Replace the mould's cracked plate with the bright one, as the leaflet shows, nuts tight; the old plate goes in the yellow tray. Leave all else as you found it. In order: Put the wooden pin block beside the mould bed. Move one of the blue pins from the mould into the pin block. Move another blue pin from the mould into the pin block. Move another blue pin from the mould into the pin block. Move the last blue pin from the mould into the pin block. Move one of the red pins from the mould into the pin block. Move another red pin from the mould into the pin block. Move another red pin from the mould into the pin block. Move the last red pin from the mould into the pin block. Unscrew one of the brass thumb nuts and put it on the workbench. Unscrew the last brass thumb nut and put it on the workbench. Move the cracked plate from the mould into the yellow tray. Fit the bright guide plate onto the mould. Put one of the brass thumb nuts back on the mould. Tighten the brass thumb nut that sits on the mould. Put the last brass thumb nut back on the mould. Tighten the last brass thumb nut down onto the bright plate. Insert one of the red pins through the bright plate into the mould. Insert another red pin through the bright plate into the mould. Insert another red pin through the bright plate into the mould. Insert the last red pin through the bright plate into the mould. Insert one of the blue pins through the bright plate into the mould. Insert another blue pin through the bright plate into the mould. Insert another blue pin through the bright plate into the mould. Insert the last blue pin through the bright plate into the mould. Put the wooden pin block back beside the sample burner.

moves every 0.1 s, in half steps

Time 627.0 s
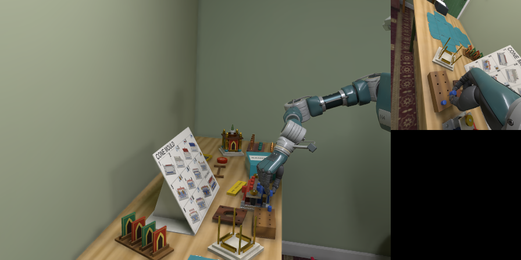C513 R572621539499600500418499443002t516534624i516559625m507544566r490541559l479540553e617569631

R502468604502496499500m500500499r499501499l500501499e515484599
R504488613500496500500
R505500615499496498500
R502500614502496499500
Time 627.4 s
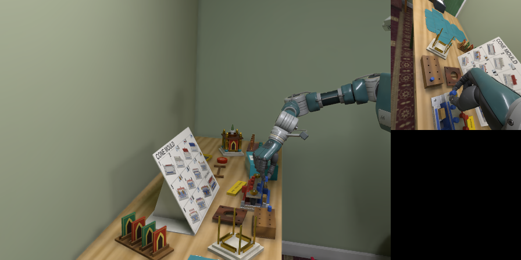C513 R572619562500600500419499441002t516534624i516559625m507544565r490542558l478541552e621566652

R502500612502496499500
R503500609500496500500
R503504596500496500500
R501508577
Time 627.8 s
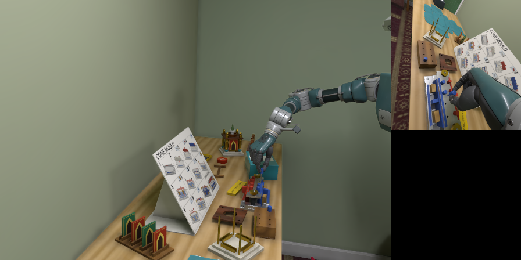C513 R572619584499600500421499439002t516534624i516559625m507544565r490542558l478541552e631562670

R502518542
R503524513
R502520499
R502512499
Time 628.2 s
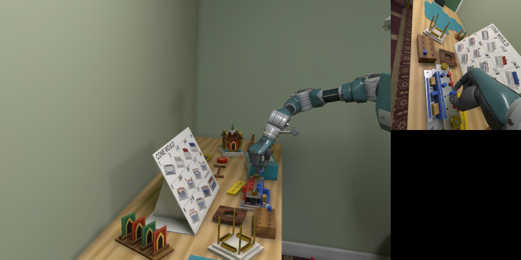C513 R572623588500600500421500439002t516534624i516559625m507544565r490542558l478541552e634563673

hold
hold
hold
hold
R505508496
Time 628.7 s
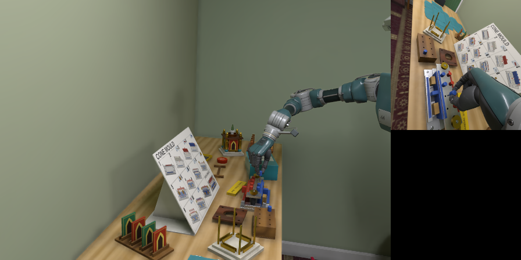C513 R572624588500600500421500439002t516534624i516559625m507544565r490542558l478541552e634563673

R506514495
R505516496
R500510497
hold
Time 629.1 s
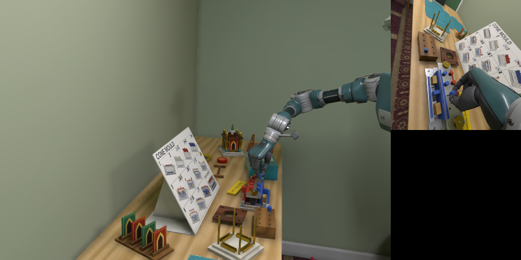C513 R572627588500600500421500439002t516534624i516559625m507544565r490542558l478541552e634565673

R500500497
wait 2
R502500499t500507498m500500499r500501499
R499504498
R499510498
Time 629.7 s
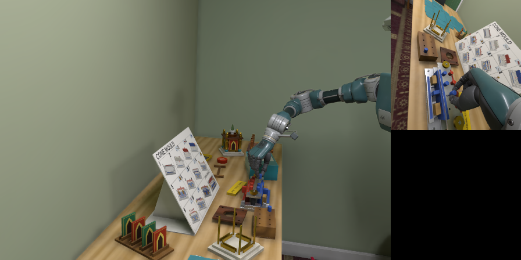C513 R571627588500600500421500439002t515534624i516559625m507545564r490543557l478541552e634565673

R502512499
R502512499
R502510499
R503510498
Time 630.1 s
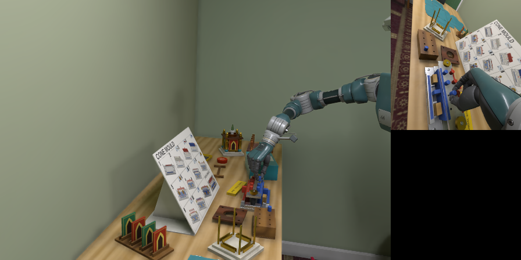C513 R571630588500600500421500439002t515534624i516559625m507544564r490543557l478541552e634566672

R503510498
R503512498
R503512500
R504510499t500503499i500497499
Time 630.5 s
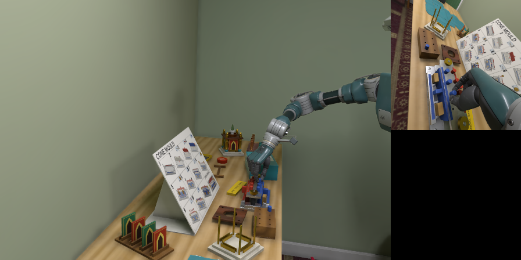C513 R571632588500600500421500439002t515534624i516559625m507544564r490543557l478541552e634567672

R502506499t500499500i500499500
Ri500501500
R502500499t500499500i500502500
Rt500498500i500502500
